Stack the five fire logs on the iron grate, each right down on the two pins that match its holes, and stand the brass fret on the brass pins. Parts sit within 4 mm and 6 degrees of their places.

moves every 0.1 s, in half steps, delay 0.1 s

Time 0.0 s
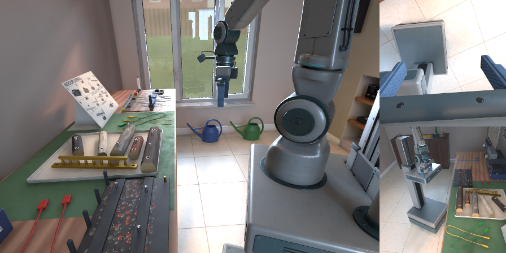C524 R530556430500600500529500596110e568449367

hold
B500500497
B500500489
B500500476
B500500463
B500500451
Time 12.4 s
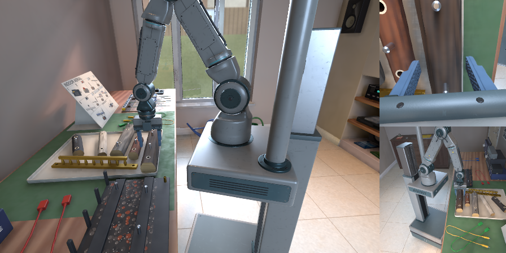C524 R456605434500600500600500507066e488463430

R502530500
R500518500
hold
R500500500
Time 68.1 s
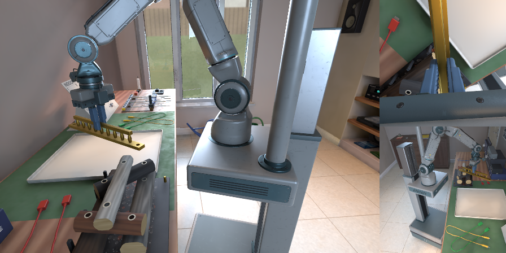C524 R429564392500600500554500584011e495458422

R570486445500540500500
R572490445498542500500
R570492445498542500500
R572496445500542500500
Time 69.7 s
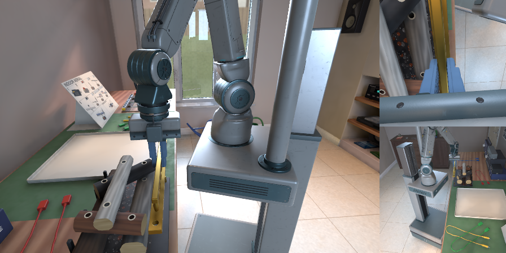C524 R479572353500600500600500508011e515451404

hold
R500498500
R500500498
R501514488
R501532474
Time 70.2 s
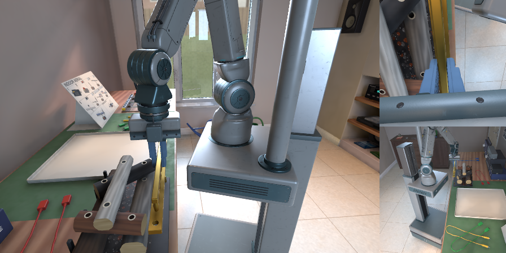C524 R479572353500600500600500508011e515451404

R502558464e423528466
R502576464
R503578472
R502568482e459532444
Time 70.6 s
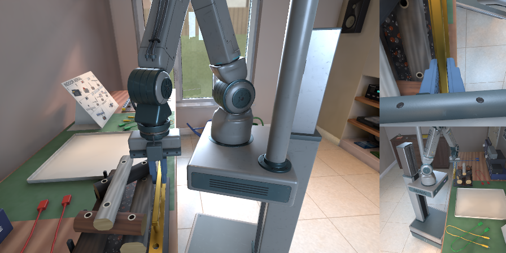C524 R479583347500600500600500508011e502456398

R501552492500502500500e481522450
R500540500e494516457
R500528502500500500500e497512470
R502524502e496510476
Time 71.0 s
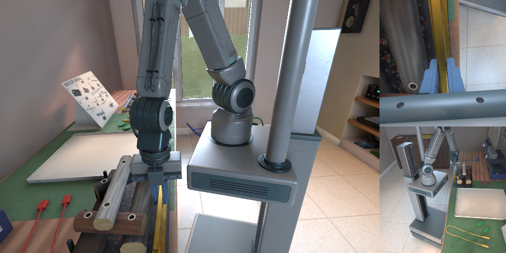C524 R479595344500600500600500507011e496461388

R502522500e496512478
R502526500e495514473
R500528502e495516471
R500524500e495514473
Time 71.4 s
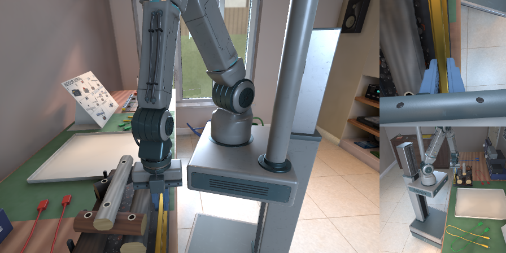C524 R479600345500600500600500507011e495464383

R500514500e498510484
hold
hold
hold
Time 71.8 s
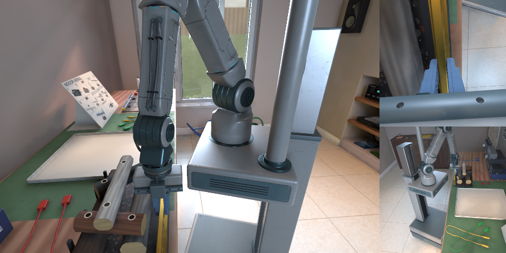C524 R479603345500600500600500507012e494465379

R500506500500500500511
hold
hold
hold
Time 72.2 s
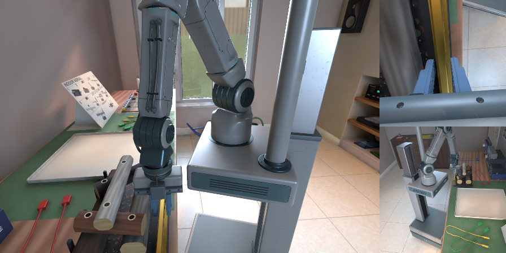C524 R479604344500600500600500507022e494466379

hold
hold
R500478502
R500454502e529474529
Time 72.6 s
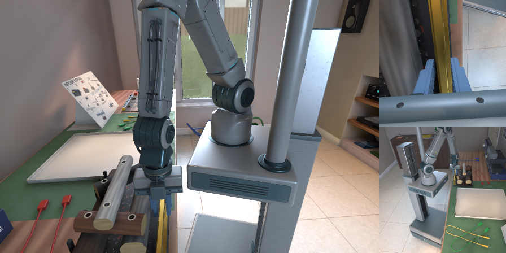C524 R479604345500600500600500507022e494465379

R502424502e547460549
R506404505500500500540e560454562
R511394513500500500540e573452574
R518398524500500498540
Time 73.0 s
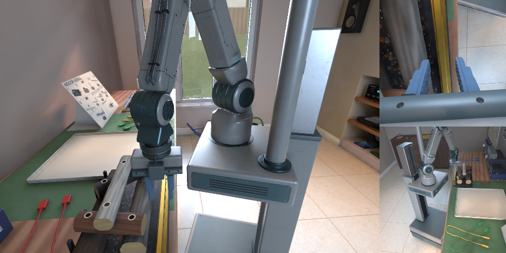C524 R479588345499600500600501507052e502458388

R522420526500500498517
R518444522
R511472513
hold
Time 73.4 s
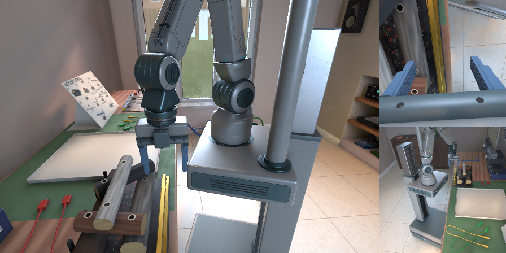C524 R483573350500600500600500507080e517452400

hold
hold
hold
hold
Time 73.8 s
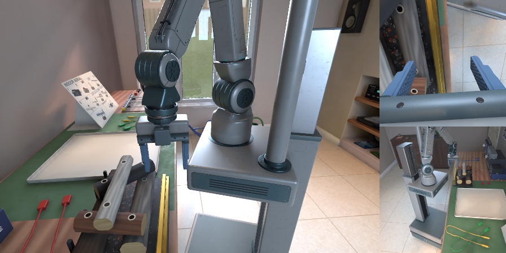C524 R483573350500600500600500507080e518451401

R500500500
hold
hold
hold
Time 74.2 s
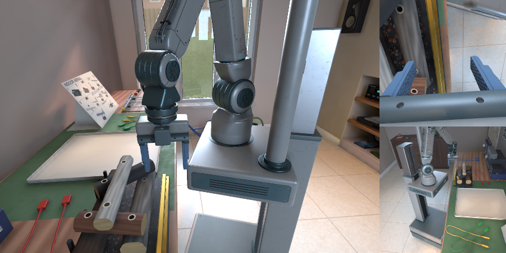C524 R483573350500600500600500507080e518451401

hold
hold
hold
hold
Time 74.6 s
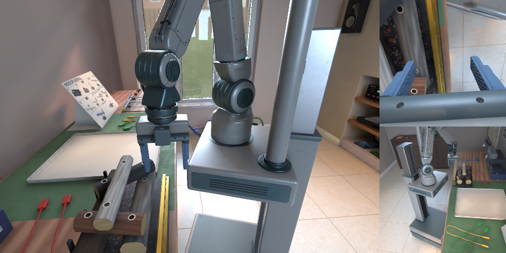C524 R483573350500600500600500507080e518451401

done
